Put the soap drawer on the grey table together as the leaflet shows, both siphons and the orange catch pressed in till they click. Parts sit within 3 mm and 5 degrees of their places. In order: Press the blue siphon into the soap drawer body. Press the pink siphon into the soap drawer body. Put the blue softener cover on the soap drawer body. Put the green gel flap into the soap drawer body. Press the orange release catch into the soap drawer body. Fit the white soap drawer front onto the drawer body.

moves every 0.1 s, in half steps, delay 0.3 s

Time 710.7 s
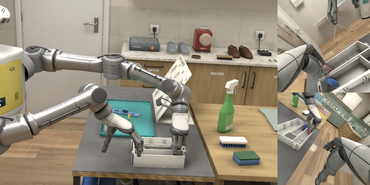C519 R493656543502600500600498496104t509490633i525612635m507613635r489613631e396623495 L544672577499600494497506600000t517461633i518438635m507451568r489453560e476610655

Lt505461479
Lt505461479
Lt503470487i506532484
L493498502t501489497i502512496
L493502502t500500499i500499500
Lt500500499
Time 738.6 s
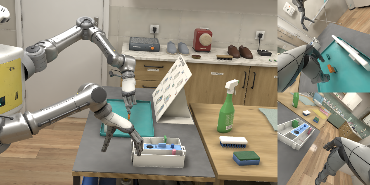C519 R493655543502600500600498496104t509490633i525612635m507613635r489613631e396623495 L497669670520598498500502600031t513481634i516417636m507453580r489456571e430587753

hold
hold
hold
L497498497
hold
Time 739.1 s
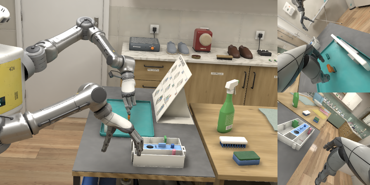C519 R493655543502600500600498496104t509490633i525612635m507613635r489613631e396623495 L497669670521598498500502600031t513481634i516417636m507453580r489456571e430587753

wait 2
L497506495t501495500i500504500
L498516493t501494500i500505500
L497524495i500506500
L499528498t501496500i500506500
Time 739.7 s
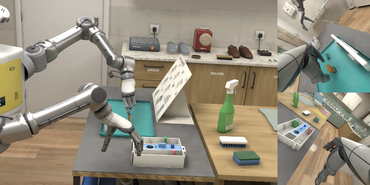C519 R493655543502600500600498496104t509490633i525612635m507613635r489613631e396623495 L497670670521598498500502600031t513481634i516417636m507453580r489456571e430587753

L496522499t501497500i500506500e515500489
L496514499500500500500t501497500i500506500
Lt501497500i500506500
Lt501497500i500506500
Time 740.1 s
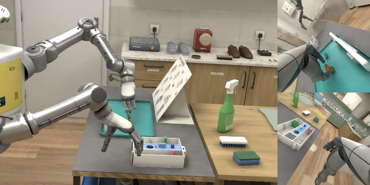C519 R493655543502600500600498496104t509490633i525612635m507613635r489613631e396623495 L497674669521598498500502600021t514475634i516423636m507453580r489456571e433588752

Lt501493499i501509498
Lt502476493i504524491m500500497r500500497
L498496500t505460484i507537482
L498484500t505456480i507539479m500500496r500500497
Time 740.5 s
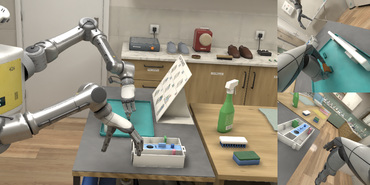C519 R493655543502600500600498496104t509490633i525612635m507613635r489613631e396623495 L497676669521598498500502600017t515474634i516428636m507453580r489456571e433588751

L499466498t505455480i507540479m500500497r500500497
L503440488t505456480m500500497r500500497
L512422476t505457480i508541478m500500497r500500497
L530422454t505457480m500500497r500499497
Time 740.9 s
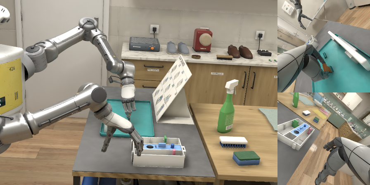C519 R493655543502600500600498496104t509490633i525612635m507613635r489613631e396623495 L497676669521598498500502600014t515472634i517431635m507453577r489456568e433588751

L545436433t505458481m500500497r500499497
L557456417t505458481m500500497r500499497
L560472412500498500500t505458481i508543478m500500497e579496429
L561486412t505458481m500500497r500499498e577494422
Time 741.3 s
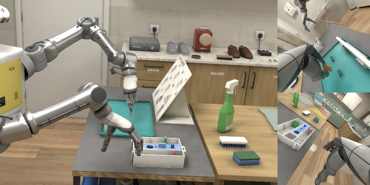C519 R492655543502600500600498496104t509490633i525612635m507613635r489613631e396623495 L500662665521598498499502600013t515470634i517429635m507453573r489456564e434586750

L559490409t505458481m500499498
L559494409t505458481m500499498r500499499
L561496410t505458481r500499499
L563500410t505458481
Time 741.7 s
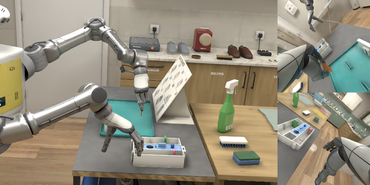C519 R493656543502600500600498496104t509490633i525612635m507613635r489613631e396623495 L513656647520598499499502600013t515470634i517429635m507453569r489455561e449584737

L561500410500498498500t505458481e557514401
L561500410t505458481e550512397
L561498410t505458481
L561500412t505458481
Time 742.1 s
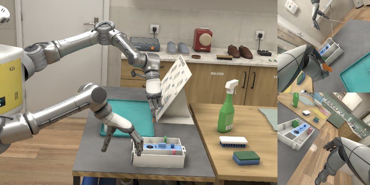C519 R493655543502600500600498496104t509490633i525612635m507613635r489613631e396623495 L526655629520598499499501600014t515470634i517429635m507452568r489454560e462586719

L562504412499498496500t505458481
L562508412t505458481e532542376
L560514416t505459481e521542369
L548522431t505459481
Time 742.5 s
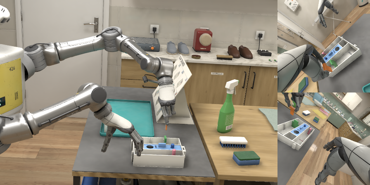C519 R493655543502600500600498496104t509490633i525612635m507613635r489613631e396623495 L539655610519598499498501600014t515470634i517429635m507452567r489453560e472590698

L535526449t505458481
L519526472t505458481
L507522489t505459481
L500514502t505459481
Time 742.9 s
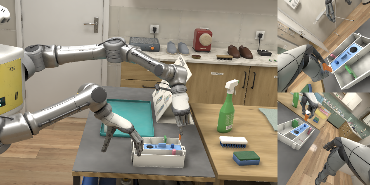C519 R493655543502600500600498496104t509490633i525612635m507613635r489613631e396623495 L552658593520598499498501600014t515470634i517429635m507452567r489453560e476598674

Lt505459481
Lt505459481
Lt505459481
Lt505459481
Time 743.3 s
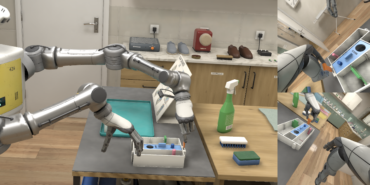C519 R493655543502600500600498496104t509490633i525612635m507613635r489613631e396623495 L555663589520598499497502600014t515470634i517429635m507452567r489453560e477602667

Lt505459481
Lt504459481
Lt504459481
Lt504459481
Lt504459481
Lt504459481
L495498503t504459481
Lt504459481
Lt504459481
Lt504459481
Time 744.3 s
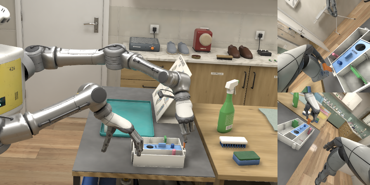C519 R493655543502600500600498496104t509490633i525612635m507613635r489613631e396623495 L555663589521598499497502600014t515470634i517429635m507452567r489453560e477602667

L496496501t504459481
L495498503498496500500t504459481
L495502503496490501500t504459481
L495506503496490501500t504459481
L497504503t504459481
L496504501t504459481
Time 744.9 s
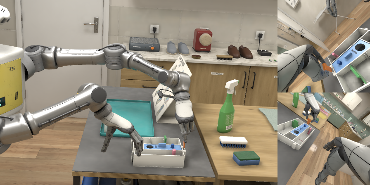C519 R493655543502600500600498496104t509490633i525612635m507613635r489613631e396623495 L555663590521598499496502600014t515470634i517429635m507452567r489453560e477602669

L496504501t504459481
L496504501t504459481
L498504501t504459481
L496504501t504459481i508543477
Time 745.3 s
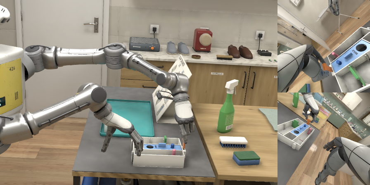C519 R493655543502600500600498496104t509490633i525612635m507613635r489613631e396623495 L555665590521598498492504600014t515470634i517429635m507452567r489453560e477602670

Lt504459481
Lt504459481
Lt504459481
Lt504459482
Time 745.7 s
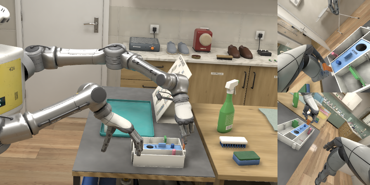C519 R492655543502600500600498496104t509490633i525612635m507613635r489613631e396623495 L555665590521598498492504600014t515470633i517429635m507452567r489453560e477603670

L498500501t504459482
L496492501t504459481
L496490501t504459481
L496490501t504459481
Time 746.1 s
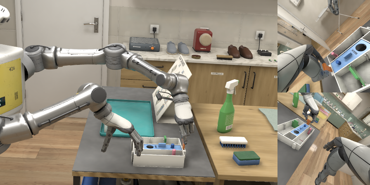C519 R492655543502600500600498496104t509490633i525612635m507613635r489613631e396623495 L555665590521598498492504600014t515470633i516429635m507452567r489453560e477603670

Lt504459481
Lt504459481
Lt503459481
Lt503459481
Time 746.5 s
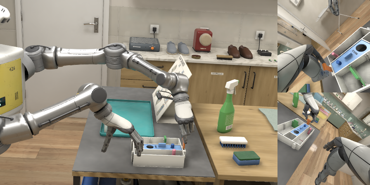C519 R493655543502600500600498496104t509490633i525612635m507613635r489613631e396623495 L555664590521598498492504600014t515470633i516429635m507452567r489453560e477602671

Lt503459481
Lt503459481
Lt503459481
L498498501502500500500t503459481
L498498500504502501500t503459481
L499498498504504501500t503459481
L496500499t503459481
L496502501t503459481
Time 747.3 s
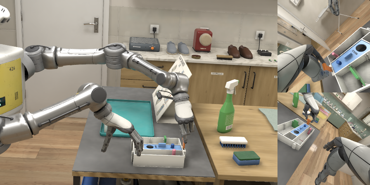C519 R492655543502600500600498496104t509490633i525612635m507613635r489613631e396623495 L555664590520598499492503600014t515470633i516429635m507452567r489453560e477602670

L496504501t503459481
L496504501t503459481
L496504501t503459481
L496502501t503459482
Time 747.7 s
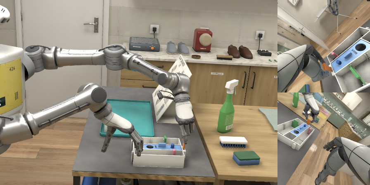C519 R493655543502600500600498496104t509490633i525612635m507613635r489613631e396623495 L555665590520598500494502600014t515470633i516429635m507452567r489453560e477603668

Lt503459482
Lt503459481
L496498501t503459481
Lt503459481
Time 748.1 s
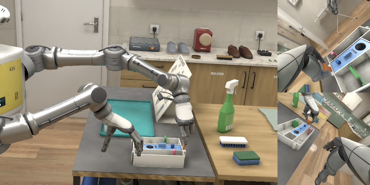C519 R493655543502600500600498496104t509490633i525612635m507613635r489613631e396623495 L555666590520598500494502600014t515470634i516429635m507452567r489453560e477604668

L496504501t503459481
L496516501499498498500t503459481e498506493
L494524501497496497500t502459482e500508498
L493522502497496497500t502459482e501514502
L493520502499498498500t502459481
L496518501t502459481
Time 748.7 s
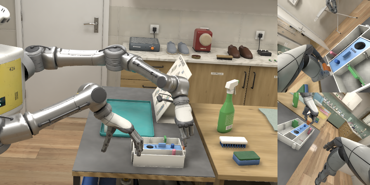C519 R493655543502600500600498496104t509490633i525612635m507613635r489613631e396623495 L555669590521598499493502600014t515470634i516429635m507452567r489453560e477604668

L496518501t502459481
L496522501t502459481
L498524501t502459482
Lt502459482
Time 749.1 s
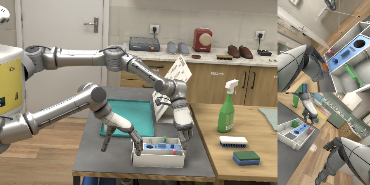C519 R492655543502600500600498496104t509490633i525612635m507613635r489613631e396623495 L555671590522597498492504600014t515470633i516429635m507452567r489453560e477605670

L496516501t505459481i509543478
L496504501t505459481
L496496501t505459481
L496490501t505459481
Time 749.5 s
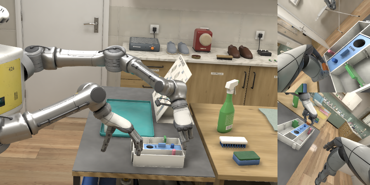C519 R492655543502600500600498496104t509490633i525612635m507613635r489613631e396623495 L555672590522597498492504600014t515470633i516429635m507452567r489453560e477606670

L496488501t505459481
L496488501t505459481
Lt505459481
Lt505459481
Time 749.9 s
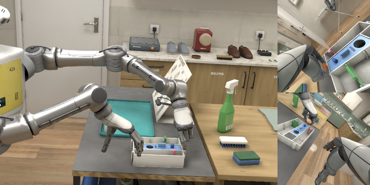C519 R493656543502600500600498496104t509490633i525612635m507613635r489613631e396623495 L555671590521598499492503600014t515470633i516429635m507452567r489453560e477605670

Lt505459481
Lt505459481
Lt505459481
L496498501t502478493i504523492
L496502501t500499500i500501500
L496504501t500501500i500499500
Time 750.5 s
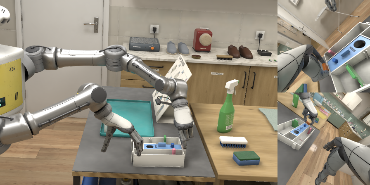C519 R493655543502600500600498496104t509490633i525612635m507613635r489613631e396623495 L555670590522598498492503600014t515470633i516429635m507452567r489453560e477605670

Li500499500
hold
Lt500500499i500499500
Lt499504500i500496500m500500501r500500501
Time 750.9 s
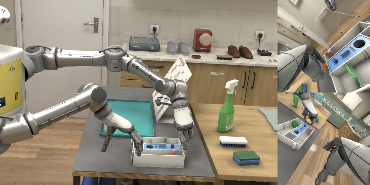C519 R493655543502600500600498496104t509490633i525612635m507613635r489613631e396623495 L555671590522598498492503600017t515473634i516427635m507452567r489453560e477605670

Lt499506500i500493500m500501506r500502505
Lt499505500i500495500m500502508r500503507
L496488501t500496501i500504500m500501511r500503510
L496476501t501494500i501507499
L490462506500506500500t502480496i503519495m500499502r500500502
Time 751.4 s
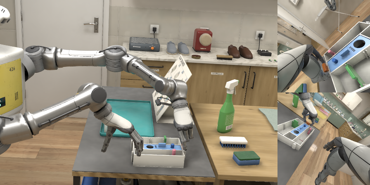C519 R493655543502600500600498496104t509490633i525612635m507613635r489613631e396623495 L555671590522598498492503600024t514477634i516421635m507453571r489455563e477605670

L479452518500518502500t500499500i500501500m499499501r500499501e501490506
L466452531499530504500t500499500i500499501e497488522
L450464544499536504500t500489497i501509498m500500499r500500499
L440476553501538506500t499503501i499498501m500500501r500500501
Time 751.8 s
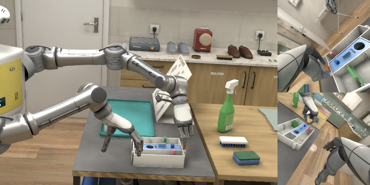C519 R493655543502600500600498496104t509490633i525612635m507613635r489613631e396623495 L554666590522598498495503600006t516466632i518434633m507453579r489457570e477603671

L434484560501538506500
L432488562502538509500r500500501e494504552
L427492563502538507500e491500553
L425494564502538507500e489500553
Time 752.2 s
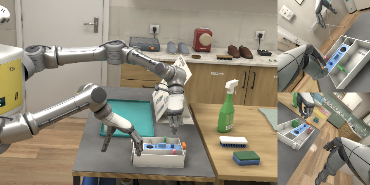C519 R492655543502600500600498496104t509490633i525612635m507613635r489613631e396623495 L544659599518598493519504598006t516465633i517433634m507453579r489456571e476600682

L424498568502540507500e490502549
L424498568502540509500e489504545
L422498566504538509500e488504542
L422500566504538507500e486502542
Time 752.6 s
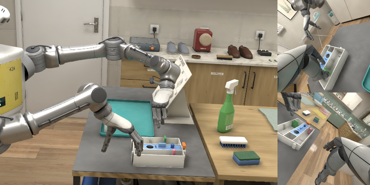C519 R493655543502600500600498496104t509490633i525612635m507613635r489613631e396623495 L529658612513599490545504589015t515472634i516428636m507452581r489456571e474599696

L422498566504538507500e484500541
L422498566504540507500e485496536
L422498566505540505500
L422500566505540505500
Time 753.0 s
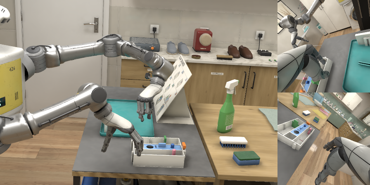C519 R493655543502600500600498496104t509490633i525612635m507613635r489613631e396623495 L514658626507599489567504574015t515472634i516428636m507452581r489456571e470599708

L422500566507538506500
L425500564507538506500
L425500562507538506500e480492530
L428502561507538506500e481492526
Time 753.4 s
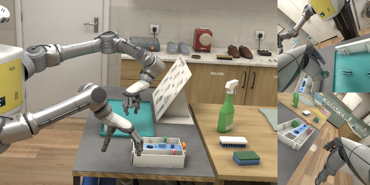C519 R493655543502600500600498496104t509490633i525612635m507613635r489613631e396623495 L498658639501600490585504553015t515472634i516428636m507452581r489456571e465597718

L431504557505538503500e481494526
L436506552505538503500e485496521
L441508547507536504500
L454512538507532504500
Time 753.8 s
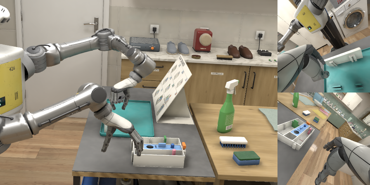C519 R493655543502600500600498496104t509490633i525612635m507613635r489613631e396623495 L483659652497600494596504529015t515472634i516428636m507452581r489456571e460595726

L467514525506526501500
L481512512504518501500
L491510504502510500500
L496506499
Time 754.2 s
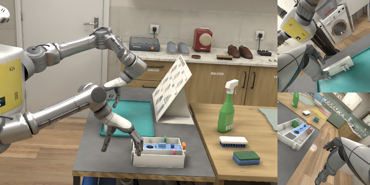C519 R493655543502600500600498496104t509490633i525612635m507613635r489613631e396623495 L473661661495600499600505505015t515472634i516428636m507452581r489456571e457595731

L496502499
hold
hold
hold
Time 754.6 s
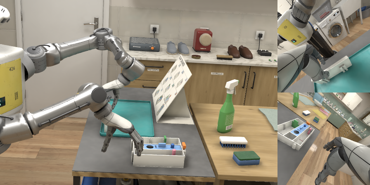C519 R493655543502600500600498496104t509490633i525612635m507613635r489613631e396623495 L471663662495600500600505499015t515472634i516428636m507452581r489456571e457596731

hold
hold
L499498498
hold
L499498498
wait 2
L498510500t501497500i500502500
L496520499500502500500t501494500i500505500
L496526499t501494500i500505500
L498526500t501495500i500506500
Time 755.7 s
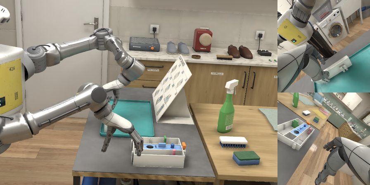C519 R493655543502600500600498496104t509490633i525612635m507613635r489613631e396623495 L471663662495600500600505499015t515472634i516428636m507452581r489456571e457596731

L498520500t501495500i501506500
L496512499t501496500i501506500
L496504499t501496500i501506500
Lt500499500i500502500
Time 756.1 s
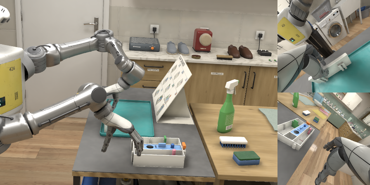C519 R493655543502600500600498496104t509490633i525612635m507613635r489613631e396623495 L471668662495600500600505498007t516466634i517433636m507453580r489456571e458598730

Lt501495499i501506498m500500499r500500499
L498500500t501490497i502511496m500500496r500500497
Lt501487495i502514494
Lt501487495i502513495m500500497r500500497
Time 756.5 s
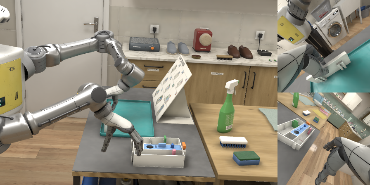C519 R493655543502600500600498496104t509490633i525612635m507613635r489613631e396623495 L471670662495600500600505498002t516463635i517437637m507453580r489456571e458599730

L498490500t501486495i502514495m500500497r500500497
L498476500t501486496i502513496m500500497r500500497
L499450494t501486496m500500497r500500497
L502424482t501486496m500500497r500499497e503470486
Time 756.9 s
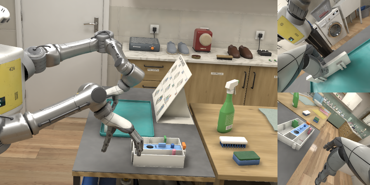C519 R493655543502600500600498496104t509490633i525612635m507613635r489613631e396623495 L471670662495600500600505498000t517462634i517439635m507452577r489456568e458599730

L512414460500498500500t501486496m500500497r500499497
L522424433t501486496m500500497r500499497
L531448413502498500500t501486496m500500497
L537468400t501486495m500500497r500499498
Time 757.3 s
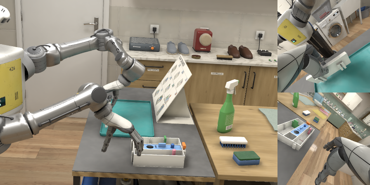C519 R493655543502600500600498496104t509490633i525612635m507613635r489613631e396623495 L472661661495600500600505498000t517462634i517439636m507452573r489456564e458595730

L538484394500498500500t501486495m500499497e550508397
L538494394t501486495r500498499e544510393
L538496394499498498500t501487496e537508392
L538500394t501487496
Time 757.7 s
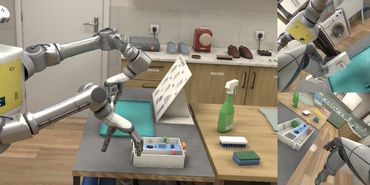C519 R493655543502600500600498496104t509490633i525612635m507613635r489613631e396623495 L478650645495600501600505500000t517462634i517439636m507452570r489455561e466593716

L538500394499498498500t501487496
L538500394t501486496
L538502394499496498500t501486496
L538506396t501486496e502512367
